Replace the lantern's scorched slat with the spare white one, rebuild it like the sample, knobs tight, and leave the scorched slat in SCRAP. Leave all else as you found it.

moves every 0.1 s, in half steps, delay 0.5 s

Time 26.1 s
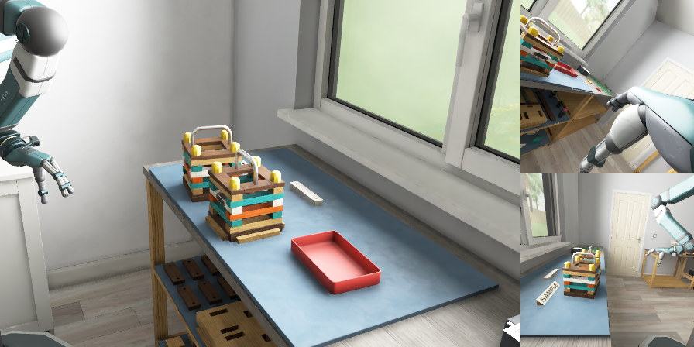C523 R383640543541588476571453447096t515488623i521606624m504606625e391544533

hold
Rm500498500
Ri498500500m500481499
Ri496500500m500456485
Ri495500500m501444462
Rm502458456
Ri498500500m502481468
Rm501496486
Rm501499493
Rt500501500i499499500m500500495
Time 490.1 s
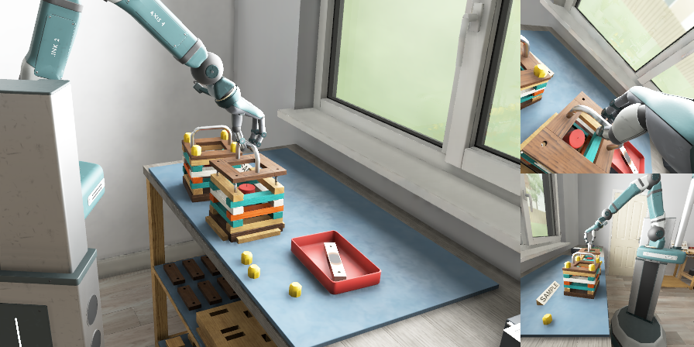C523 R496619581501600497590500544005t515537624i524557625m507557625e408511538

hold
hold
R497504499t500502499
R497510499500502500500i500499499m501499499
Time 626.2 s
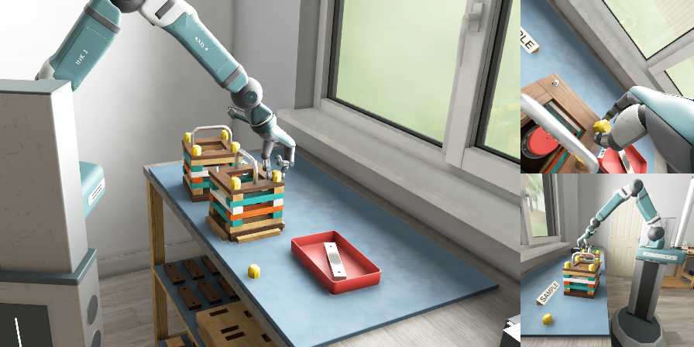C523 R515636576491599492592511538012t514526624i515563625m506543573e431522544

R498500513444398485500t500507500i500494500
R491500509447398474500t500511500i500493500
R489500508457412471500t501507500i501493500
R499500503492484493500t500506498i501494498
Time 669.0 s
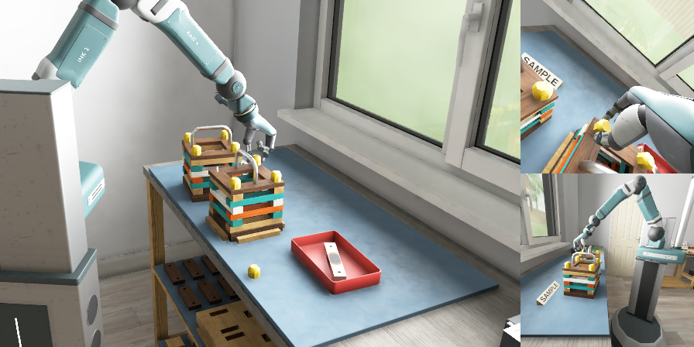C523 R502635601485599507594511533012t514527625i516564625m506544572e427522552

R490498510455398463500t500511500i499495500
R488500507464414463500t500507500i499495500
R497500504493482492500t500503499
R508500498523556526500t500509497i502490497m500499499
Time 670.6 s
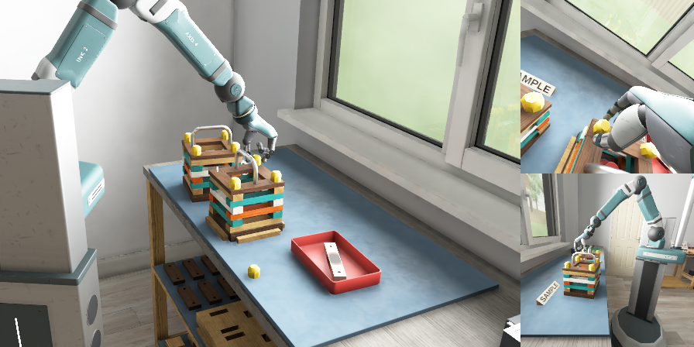C523 R502635601486599505593511536019t514523625i515569625m507544574e426521551

hold
hold
Rt500506500i501489500
R500500500504508503500
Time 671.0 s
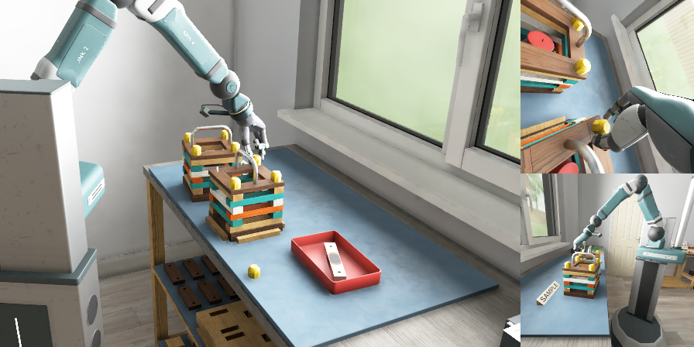C523 R501635602521595475552512585020t515523625i515571626m507544574e425521553

R505500497518542520500t500501500i500494500
R511498494532578537500t500507498i500494498
R511500492542596539500t502519495i502483494m500500498
R509500488547600531500t502519495
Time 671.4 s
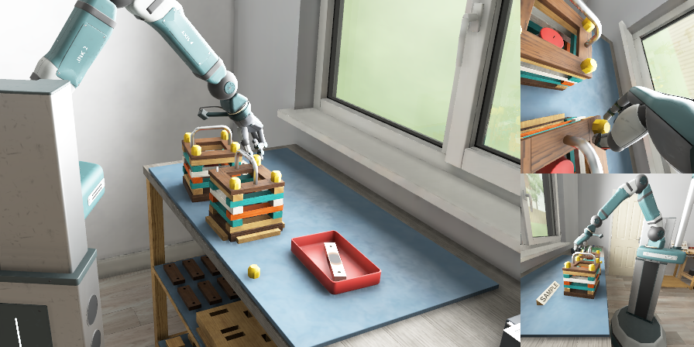C523 R501635602523594474548512587018t515524625i515570626m507544574e424521553

R504500486554600523500t501506499i501495499m500500499
R501500486551586513500t500497501i500503501m500500501
R500500496510518501500t501495500i500505500
R499500507466444491500t501493500i500506500
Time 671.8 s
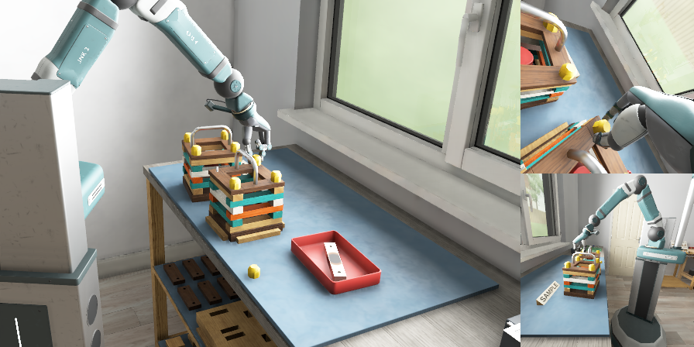C523 R502635602498599486576511564013t515526625i515563626m507544574e426522553

R500500512447408483500t501496499i500507499m500500501
R495498512449398473500t500509500i500494500m500499501
R490498510455398463500t500512500i500494500
R488500507464414463500t500507500i500496500
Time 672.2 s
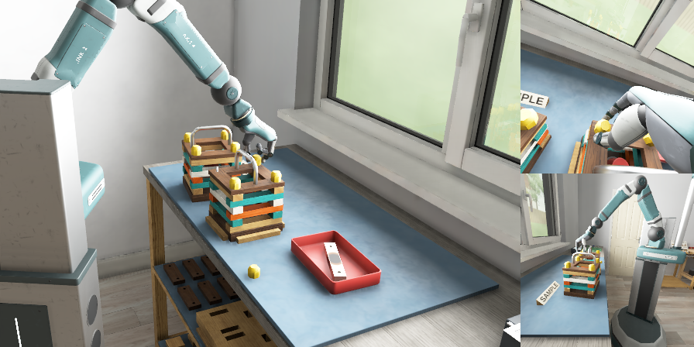C523 R502635601486596526599511510015t514525625i515565626m507544573e426521550

R496500502493482492500t501510497i501491497m500500499
R510500497523556526500t501520493i503480493m500500497
R512500493541594537500t503531488i505471487
R509498491548602533500t502524492i503479492
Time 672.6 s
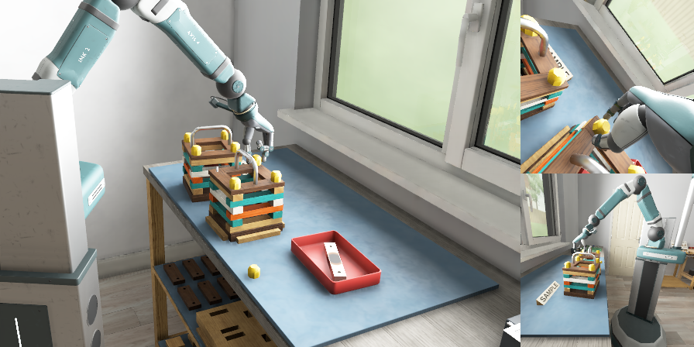C523 R502635602500599484574511566016t515525625i515567626m507544574e426522553

R504500486555602522500t501508498i501494498m500500501
R501500486551588513500t501499500i500503500m500500502
R500498496511518503500t501497500i500505500
R502498508466444491500t501496500i500505500
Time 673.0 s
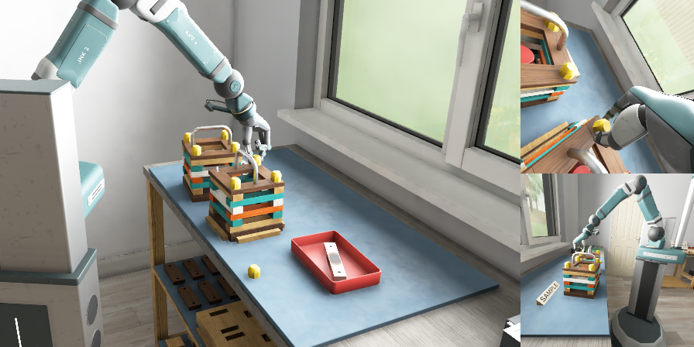C523 R502635602498599485576511564012t515527625i516563625m507544572e426522553

R500500512446406481500
R495500512447398474500t500507500i500495501m499500501
R490500510453398464500t500507500i500490501
R488502507464414463500t500502500i500495500
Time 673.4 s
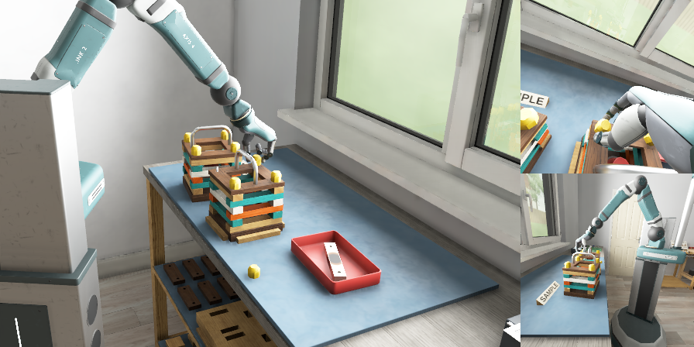C523 R502635601486595526599511510013t515526625i515566625m507543573e426521550

R496500502493484492500t500509497i501494497m500500499
R507498496523558526500t501521493i503484493m500500497
R511498492541594537500t503527490i504478490
R509498491547602531500t502517495i502486495
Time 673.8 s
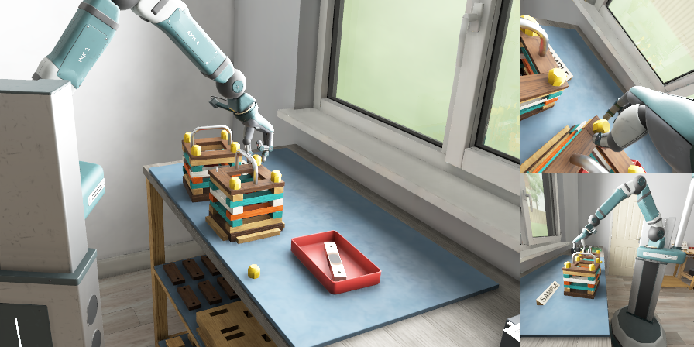C523 R502635602500599484574511566015t515525625i515567626m506543574e426522553

R505498488555600522500t501505499i500496499m500500501
R502500487551586513500t501498501i499502501m500500502
R503498496511518503500t501496500i499504501
R501498506466444491500
